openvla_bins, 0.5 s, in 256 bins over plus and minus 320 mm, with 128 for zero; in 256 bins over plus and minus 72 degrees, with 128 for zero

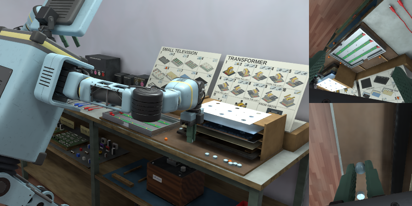R 149 146 1321, -2 96 27, 57 -22 79, 16. L -420 -298 1651, 42 91 6, 24 -18 95, 110. Base. Camera 1353, 3 -96 -28

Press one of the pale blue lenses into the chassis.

91 114 165 128 125 127 21 128 128 128 128 128 128 255 128 128 128
